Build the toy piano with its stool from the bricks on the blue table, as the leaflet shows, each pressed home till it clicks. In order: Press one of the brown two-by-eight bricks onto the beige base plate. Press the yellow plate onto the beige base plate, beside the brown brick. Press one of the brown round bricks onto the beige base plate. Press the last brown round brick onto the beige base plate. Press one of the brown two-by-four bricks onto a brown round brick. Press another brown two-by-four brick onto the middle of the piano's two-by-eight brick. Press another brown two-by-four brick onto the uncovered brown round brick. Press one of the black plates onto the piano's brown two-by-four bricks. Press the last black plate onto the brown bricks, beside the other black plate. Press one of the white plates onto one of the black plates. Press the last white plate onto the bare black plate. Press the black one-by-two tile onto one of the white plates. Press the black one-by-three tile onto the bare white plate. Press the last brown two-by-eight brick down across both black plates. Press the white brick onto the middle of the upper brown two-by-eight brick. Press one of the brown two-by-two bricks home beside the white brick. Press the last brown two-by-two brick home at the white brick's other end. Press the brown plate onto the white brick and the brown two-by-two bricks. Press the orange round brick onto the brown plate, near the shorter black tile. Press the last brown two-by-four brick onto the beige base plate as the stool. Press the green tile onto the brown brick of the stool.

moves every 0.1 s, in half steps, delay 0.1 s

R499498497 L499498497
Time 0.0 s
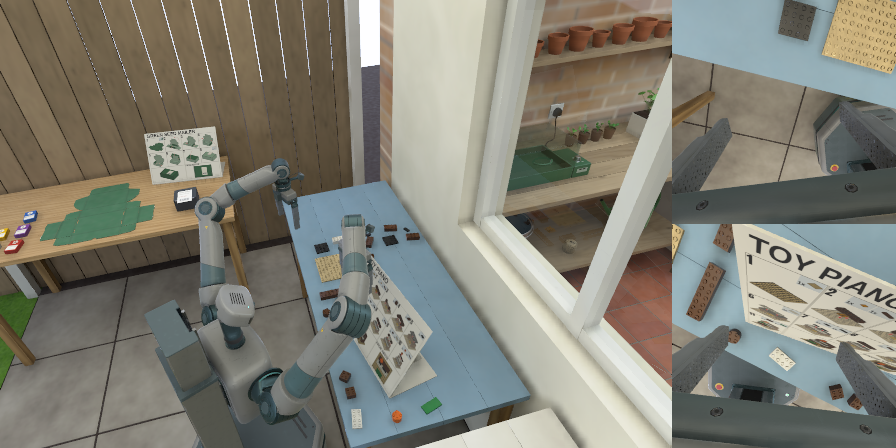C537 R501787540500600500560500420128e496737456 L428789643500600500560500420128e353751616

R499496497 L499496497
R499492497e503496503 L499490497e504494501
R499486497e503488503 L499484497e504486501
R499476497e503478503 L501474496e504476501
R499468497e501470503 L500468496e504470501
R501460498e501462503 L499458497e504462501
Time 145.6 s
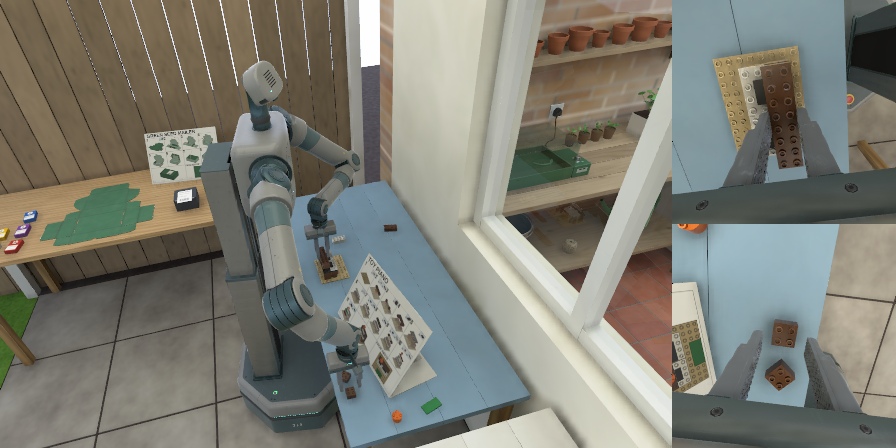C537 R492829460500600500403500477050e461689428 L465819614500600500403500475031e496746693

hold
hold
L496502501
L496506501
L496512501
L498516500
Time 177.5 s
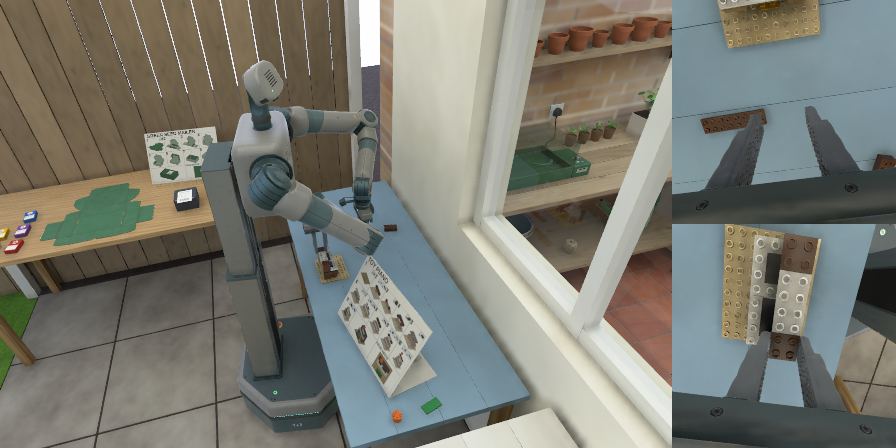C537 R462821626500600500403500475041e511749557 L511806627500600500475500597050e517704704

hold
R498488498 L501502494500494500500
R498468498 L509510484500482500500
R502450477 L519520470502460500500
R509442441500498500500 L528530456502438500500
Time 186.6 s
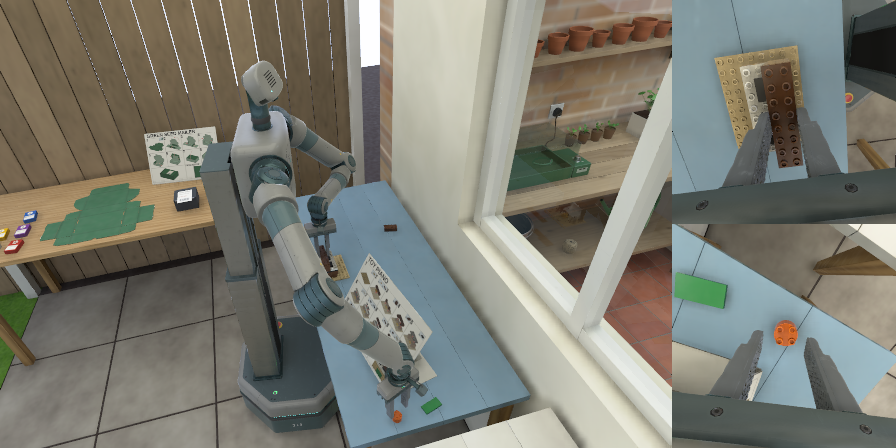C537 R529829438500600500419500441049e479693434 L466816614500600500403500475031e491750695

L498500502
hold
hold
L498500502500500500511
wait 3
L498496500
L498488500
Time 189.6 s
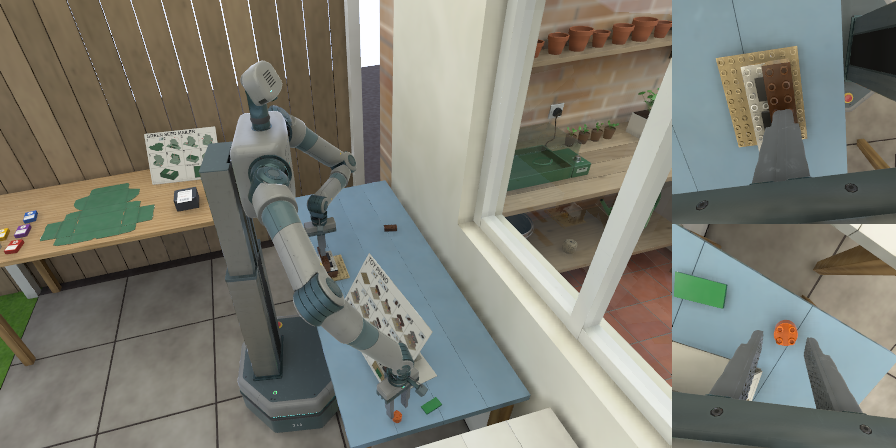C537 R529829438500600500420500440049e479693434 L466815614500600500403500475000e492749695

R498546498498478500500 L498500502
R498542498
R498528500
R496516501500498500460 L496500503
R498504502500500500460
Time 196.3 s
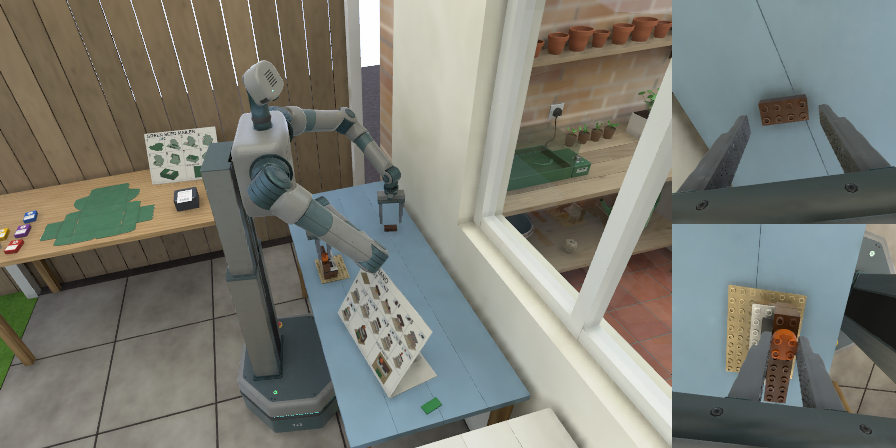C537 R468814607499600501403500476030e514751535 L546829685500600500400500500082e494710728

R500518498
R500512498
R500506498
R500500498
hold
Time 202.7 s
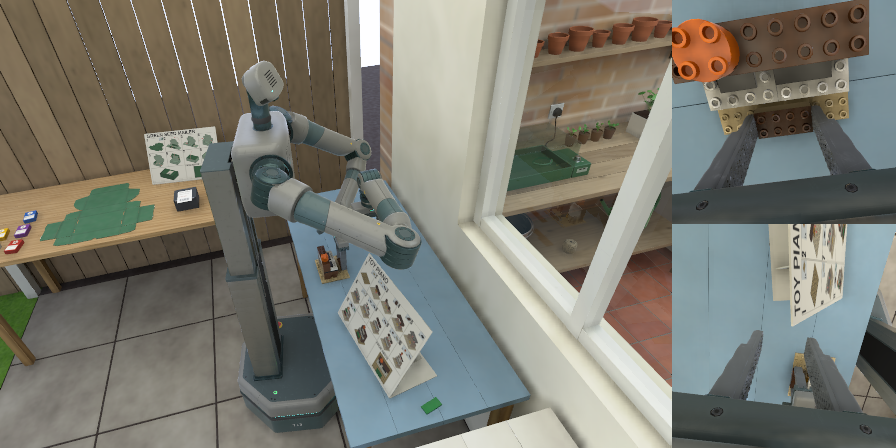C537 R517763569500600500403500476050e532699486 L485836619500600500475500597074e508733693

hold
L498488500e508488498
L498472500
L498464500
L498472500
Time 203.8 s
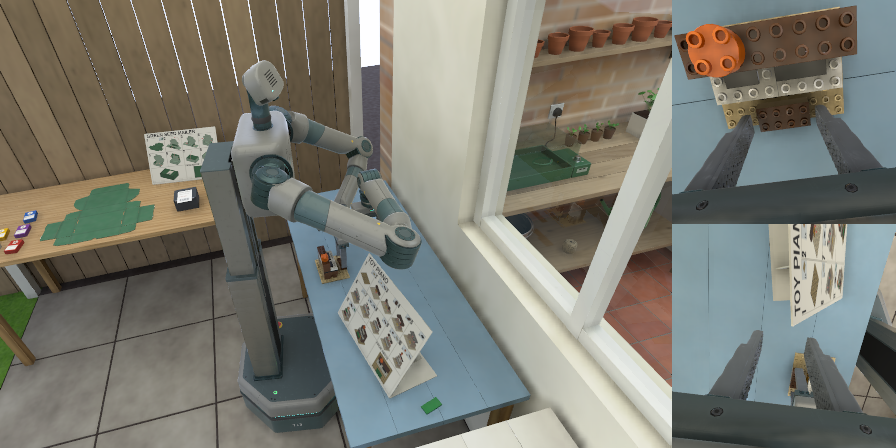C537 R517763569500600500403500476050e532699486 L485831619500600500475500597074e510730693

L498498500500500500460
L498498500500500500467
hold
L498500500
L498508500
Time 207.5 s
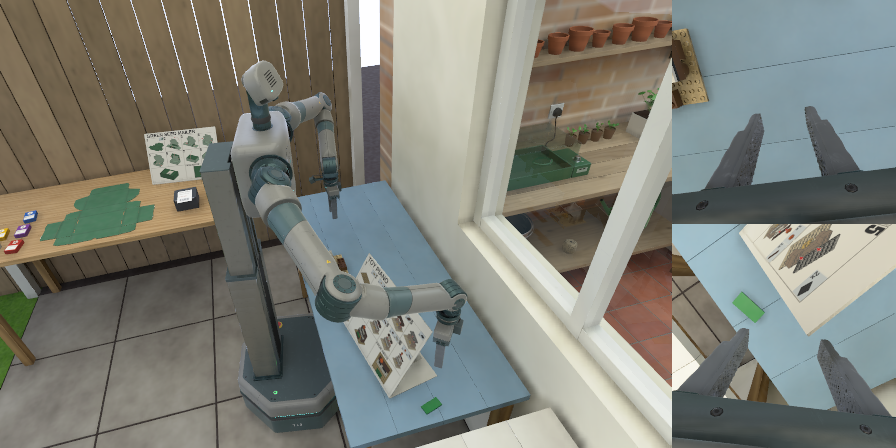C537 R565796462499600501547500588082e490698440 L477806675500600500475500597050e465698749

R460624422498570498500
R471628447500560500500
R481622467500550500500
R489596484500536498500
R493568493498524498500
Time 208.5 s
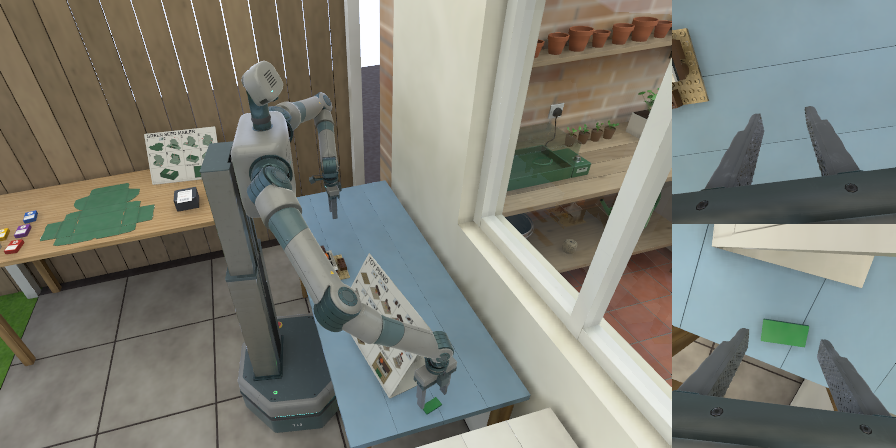C537 R558829448500600500586500551082e488712444 L477806675500600500475500597050e465698749

R500536502
R500548502
R500542502
R500532500
R498524502
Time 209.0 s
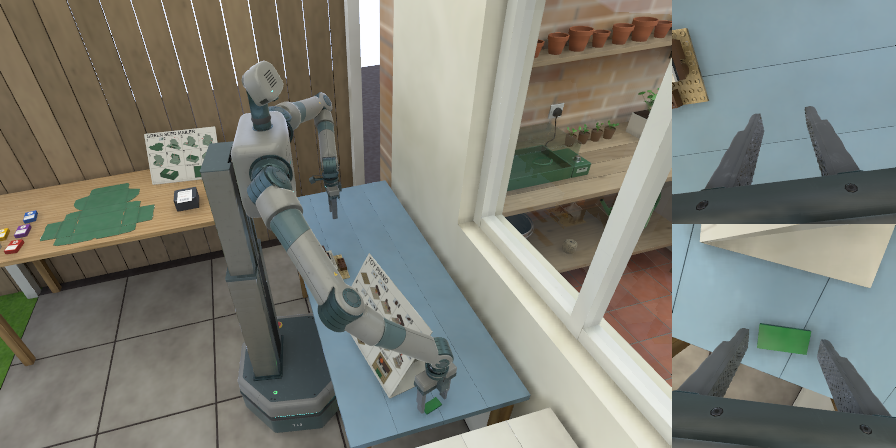C537 R558837448499600501586500550082e491718449 L477806675500600500475500597050e465698749

R498516500
R498510500500500498460
R498504500500500498460
R498500502500500500460
R498498502500500500490
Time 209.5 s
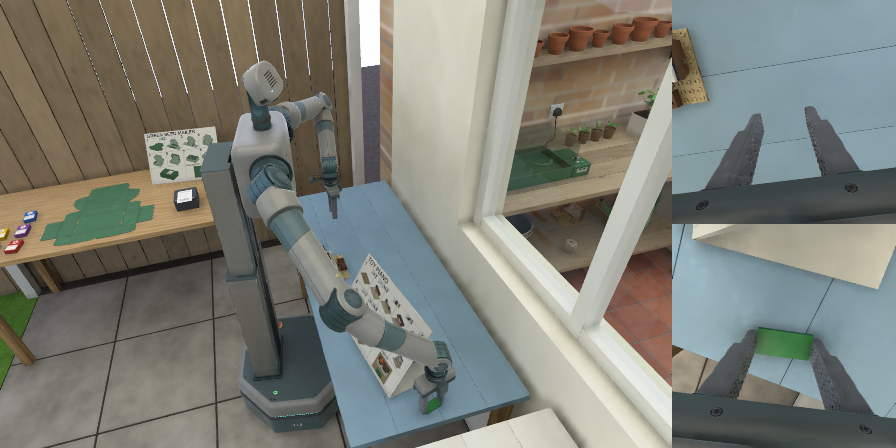C537 R558840448500600500586500550063e491720450 L477806675500600500475500597050e465698749

R498494502500500500490
R498476500500500500490
R498452500500498500500
R498410500500494500500
R497376505500490500500
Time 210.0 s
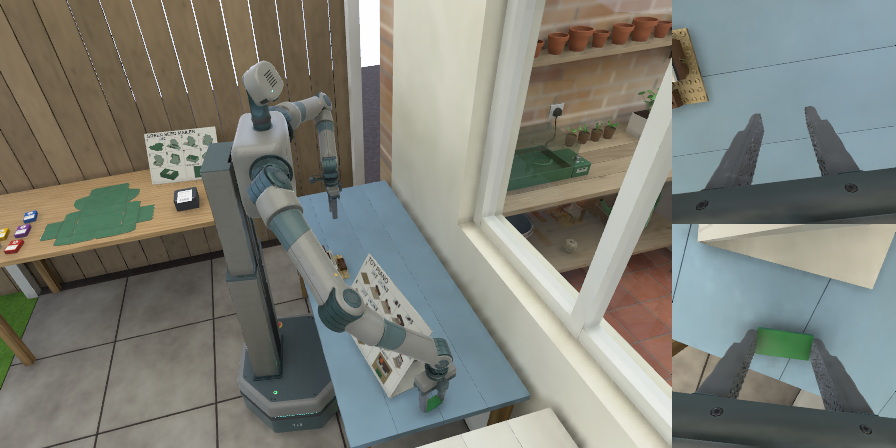C537 R559833448500600500586500551063e489715446 L477806675500600500475500597050e465698749

R493350507500486500500
R493338514500484500500e468410451
R489334518500484502500e467412458
R487334527500482502500
R481338536502482502500
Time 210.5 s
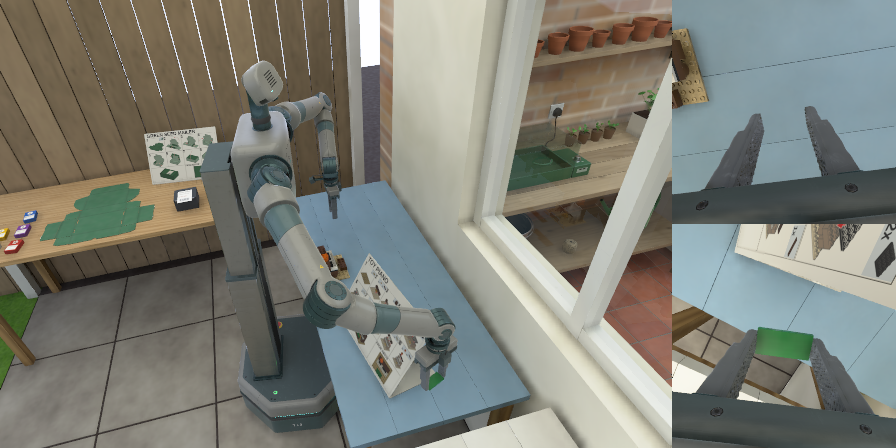C537 R558804450501600499580500560063e483700437 L477806675500600500475500597050e465698749

R477342549502480502500
R468350567502480502500
R462364585500478502500
R452392607500478502500
R444422627500476502500
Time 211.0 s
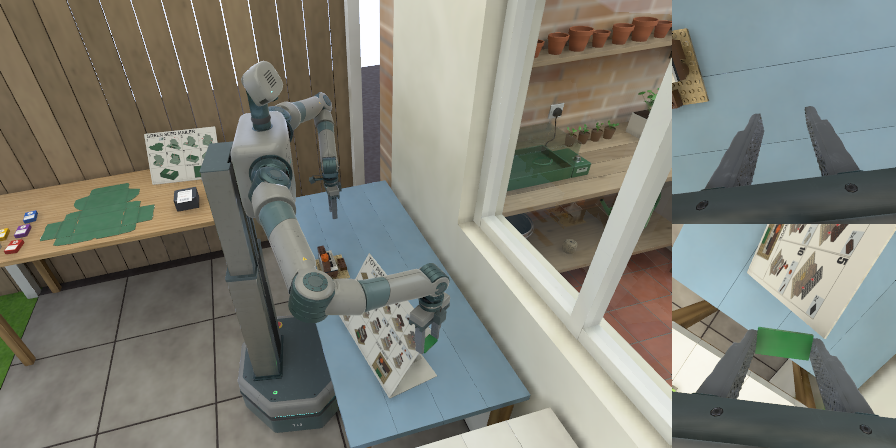C537 R552773463501600500571500571063e475687431 L477806675500600500475500597050e465698749

R437454643501476504500
R434478652501476504500
R433492654502476502500e547516521
R433498656502476502500
R431498654502474502500
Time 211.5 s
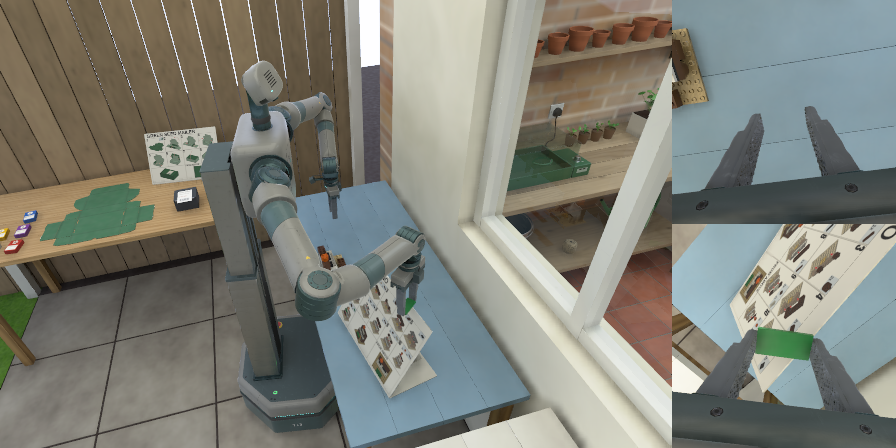C537 R538765496501600499556500583063e481688434 L477806675500600500475500597050e465698749

R431500656502474502500
R431500654500474502500
R433500654500474502500e607548575
R431498654500474502500e616548591
R432498652502474500500e617548609
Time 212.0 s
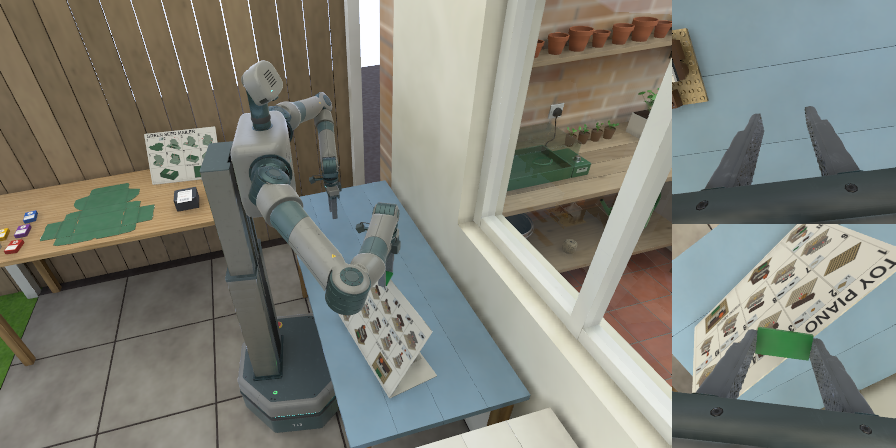C537 R526765525500600499541501591063e496696443 L477806675500600500475500597050e465698749

R432498652502474500500
R432498652500474502500
R432498652500476502500
R432498652500476502500e609532678
R432498652502476500500e600508686
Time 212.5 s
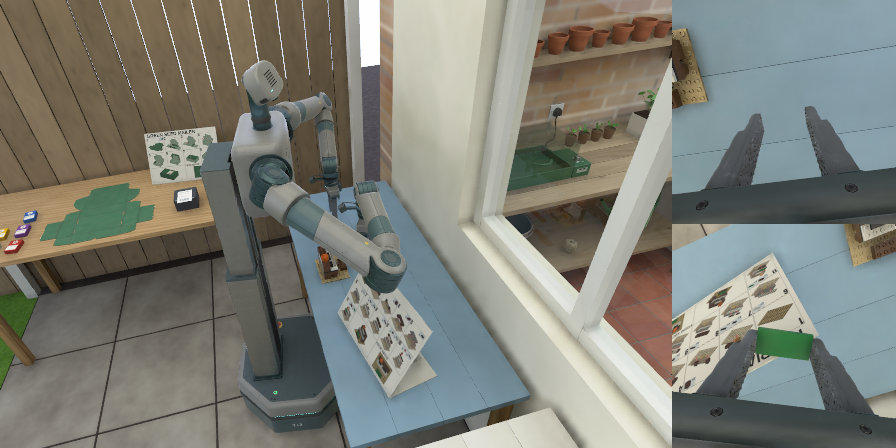C537 R512765558500600499523501597063e521707471 L477806675500600500475500597050e465698749

R432498652502476500500e590486698
R432500652502476500500e573480704
R432504650500476502500e550494700
R435522643502476502500e520518686
R437544637502478502500e498540666
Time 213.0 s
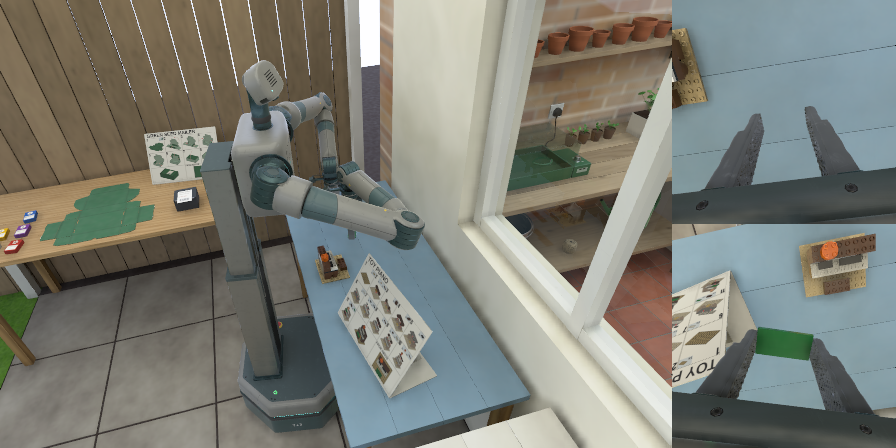C537 R497766594500600499504501600063e540707522 L477806676500600500475500597050e465698749

R444580619502478500500
R453606601502480500500
R462632577502480500500
R471646559504482499500
R480656541504482499500e457578521
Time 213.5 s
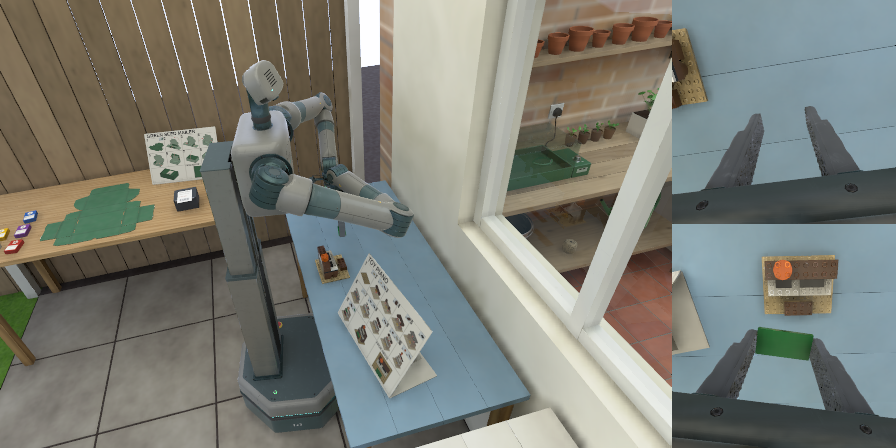C537 R487789615500600499489501599063e534722545 L477806676500600500475500597050e466698749

R485660527504482499500e457572511
R491654516502484500500
R494642509502486500500
R496620503502488500500
R500598498
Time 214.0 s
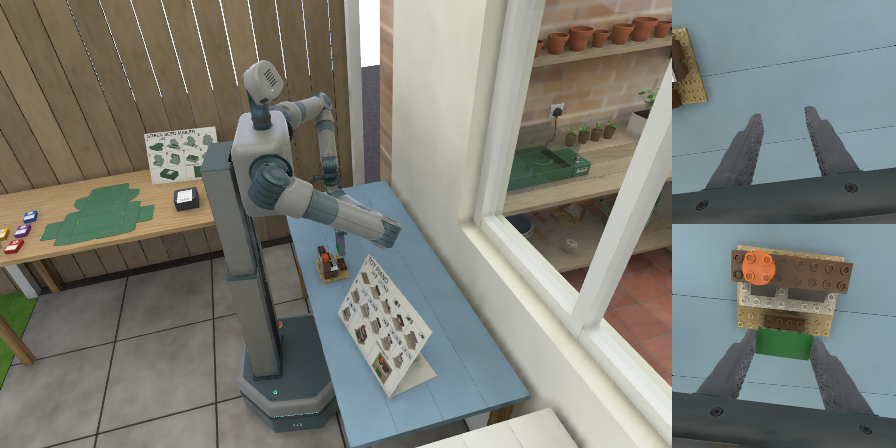C537 R485820620499600499478501597063e525736547 L477806676500600500475500597050e466698749

R501572496502494500500
R499550496
R500526498
R498510498e500500502
hold
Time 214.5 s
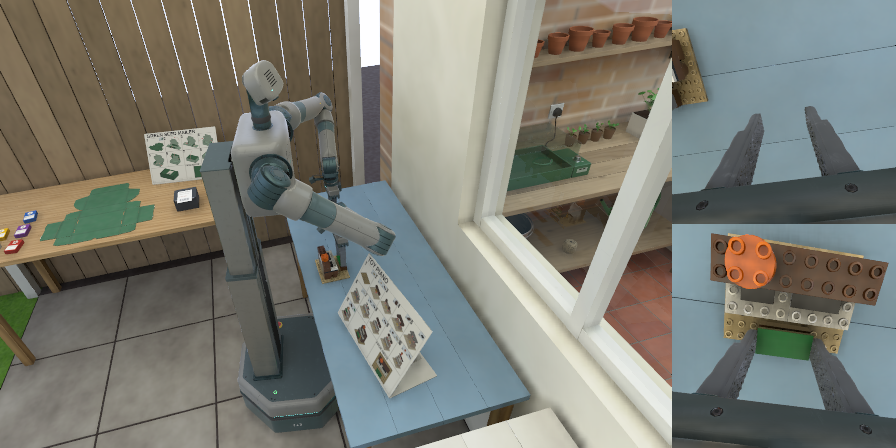C537 R485831620499600500475500597063e521741546 L477806676500600500475500597050e466698749

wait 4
R499498496
hold
hold
R499500496
hold
hold
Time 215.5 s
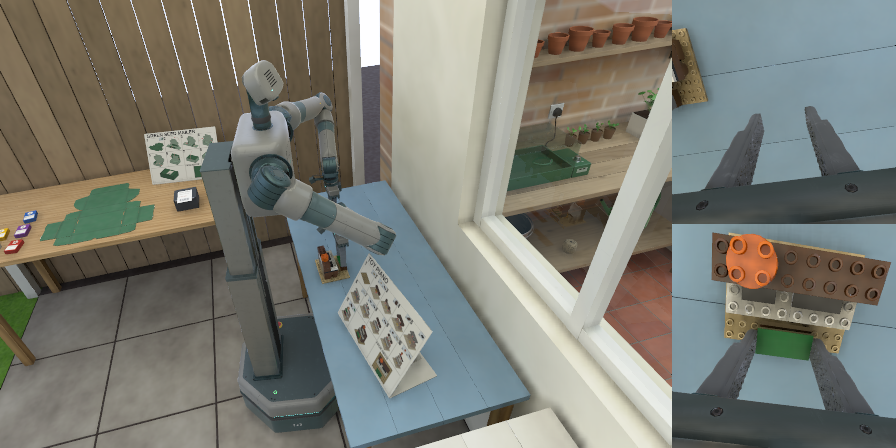C537 R485831619500600500475500597063e522741546 L477806676500600500475500597050e466698749

hold
R500500498
R500502500
R500504500
R498506500
R498508498
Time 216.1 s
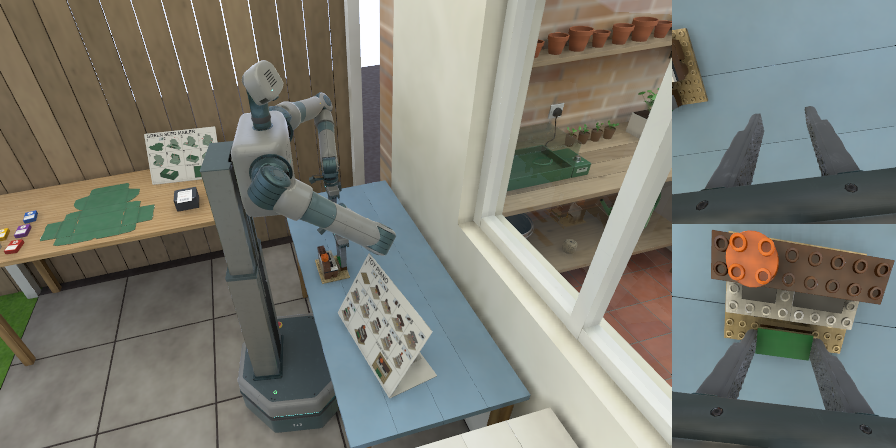C537 R485831619499600500475500597063e522741546 L477806676500600500475500597050e466698749

R498508498
R500508498
R500506498
R500502498
R500500498
hold
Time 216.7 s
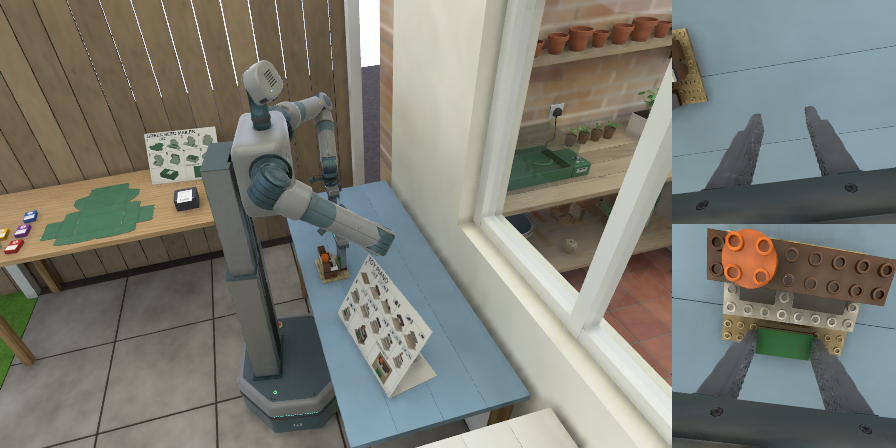C537 R485833619499600500475500597063e521741546 L477806676500600500475500597050e466698749

hold
R500498498500500500511
hold
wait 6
R498496498
R498488498
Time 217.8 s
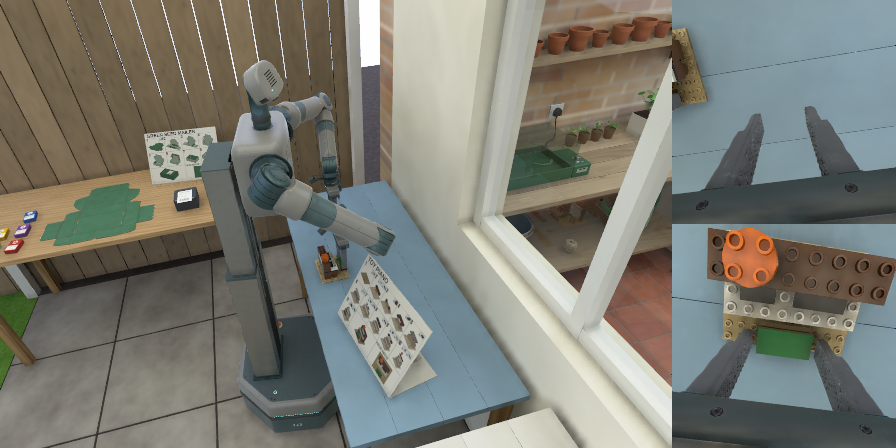C537 R485833619499600500475500597074e521741546 L477806676500600500475500597050e466698749

R498484498
hold
hold
hold
R500498498500500500460
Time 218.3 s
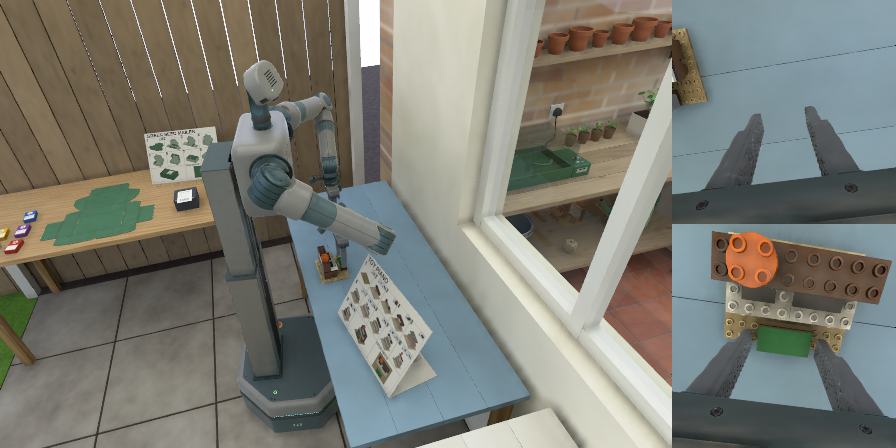C537 R485831619499600500475500597074e522741546 L477806676500600500475500597050e466699749

R500498498500500500460
R500498498500500500460
R498498498500500500460
hold
R498498498
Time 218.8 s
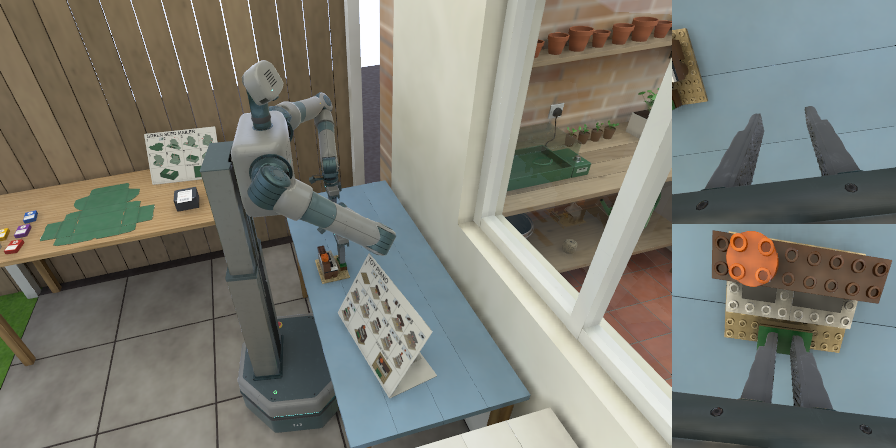C537 R485831619499600500475500597000e522741546 L477806676500600500475500597050e466699749

R498500498
R498508498
R498516498
R500524498
R500528498
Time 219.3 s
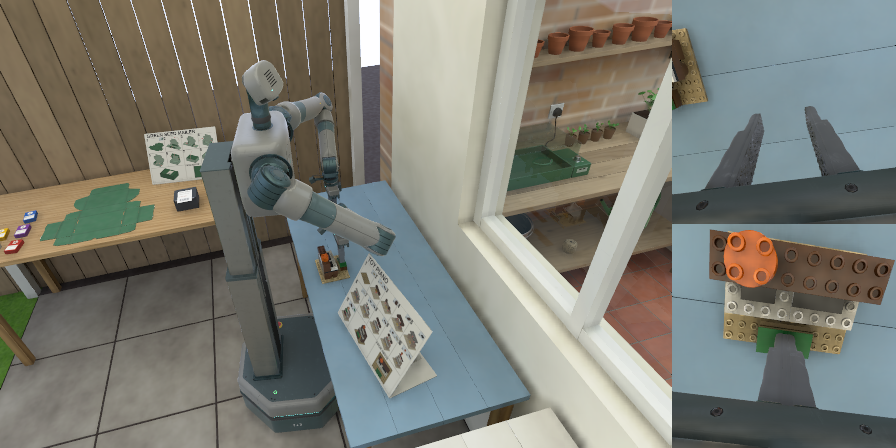C537 R485832619499600500475500597000e521741546 L477806675500600500475500597050e466698749

R500530498
hold
hold
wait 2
R497494496
R496460491500500500540e515480495
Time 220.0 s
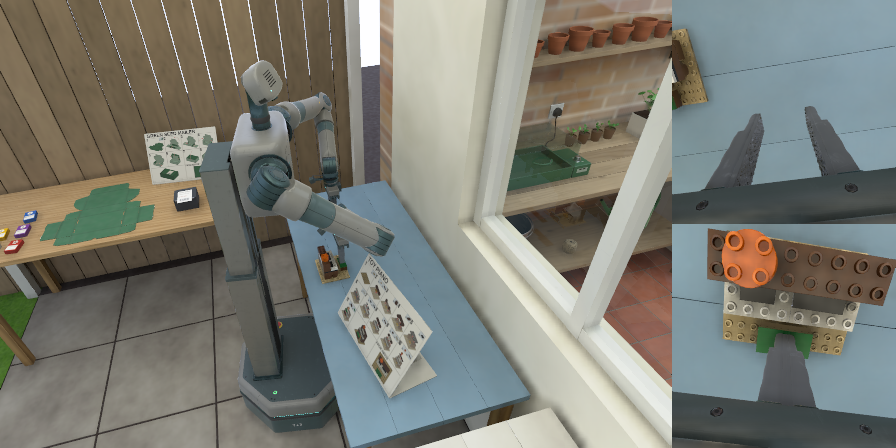C537 R485832619499600499475500597000e521742546 L477806675500600500475500597050e466698749

R487422476500500500540e530464486
R478386460502500500540e538452476
R466374441502500500540e538452466
R462370430500500500536e536454464
R458374423e530456468
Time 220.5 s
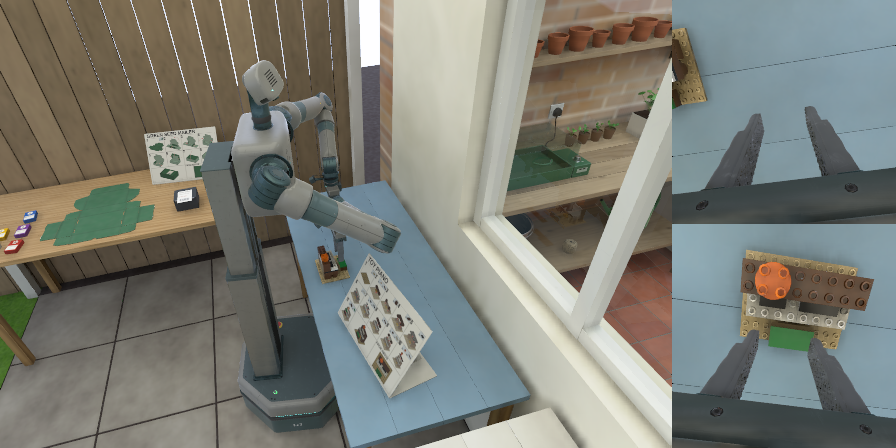C537 R482817614500600500475500597073e526736543 L477806676500600500475500597050e466699749

R458382423e527460472
R463398428e522466477
R467420435e517474482
R474452450
R479480465
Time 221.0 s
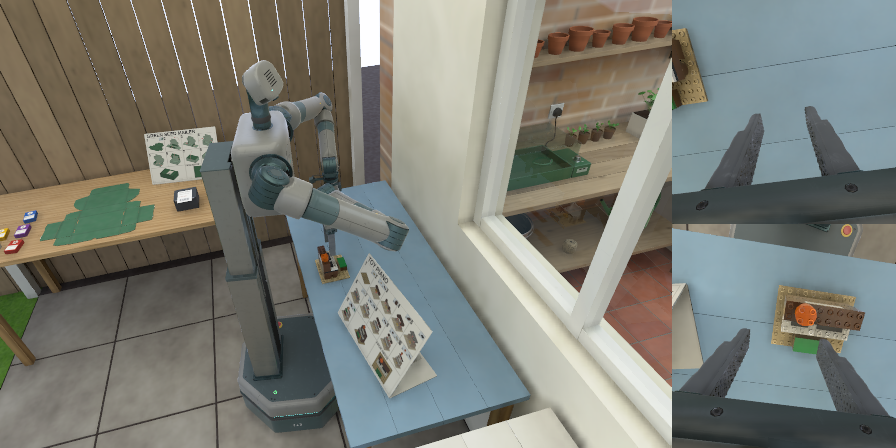C537 R474792598500600501475499597079e532727536 L477806676500600500475500597050e465698749

R488496480
hold
hold
hold
hold
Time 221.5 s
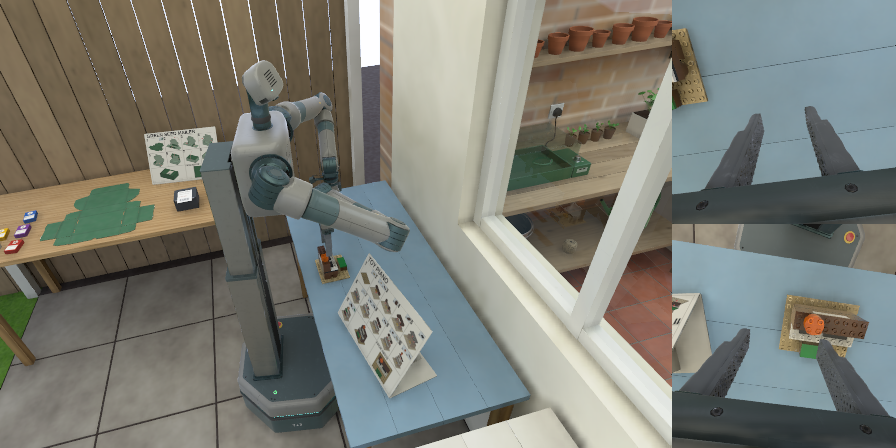C537 R472791595500600500475500597079e532728535 L477806676500600500475500597050e465698749

hold
hold
hold
hold
hold
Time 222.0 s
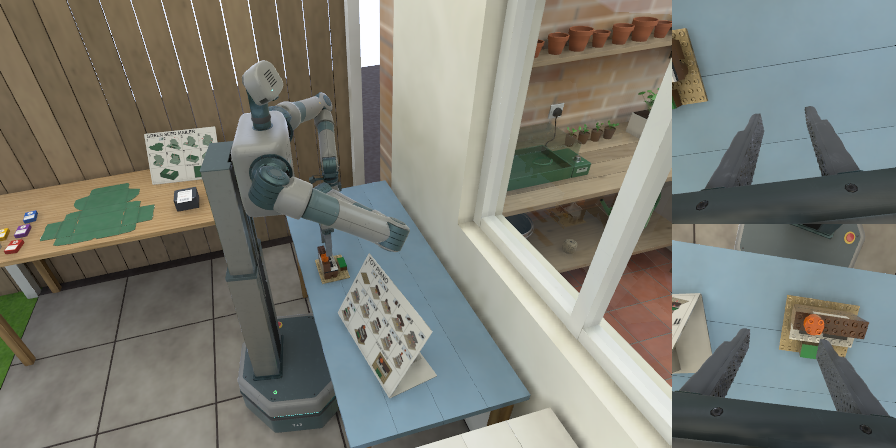C537 R472791595499600500475500597079e532728535 L477806676500600500475500597050e465698749

done
